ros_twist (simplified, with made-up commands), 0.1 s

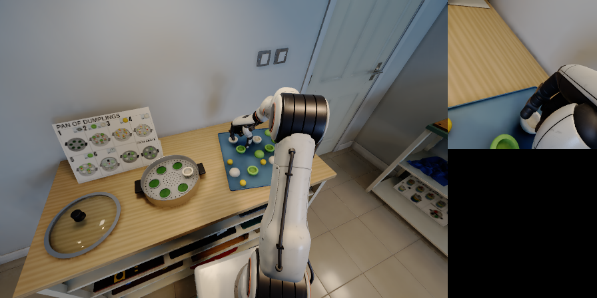R 702 -164 87, 0 1 -100, 86 51 0, 48, tips 21 19 176, 21 114 178, 9 62 105, -14 57 94, -30 55 84. Base. Camera 21 132 748, 69 -20 -70, -29 -96 0

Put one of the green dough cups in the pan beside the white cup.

twist: {linear: {x: 0.007, y: -0.017, z: -0.073}, angular: {x: 0.00, y: 0.00, z: 0.00}}
gripper: {position: 0.047}
thumb: {thumb_x: 0.000, thumb_y: 0.000, thumb_z: 0.000}
index: {index_x: 0.000, index_y: 0.000, index_z: 0.000}
middle: {middle_x: 0.000, middle_y: 0.000, middle_z: 0.000}
ring: {ring_x: 0.000, ring_y: 0.000, ring_z: 0.000}
little: {little_x: 0.000, little_y: 0.000, little_z: 0.000}
cmd_vel: {linear: {x: 0.000, y: 0.000}, angular: {z: 0.00}}
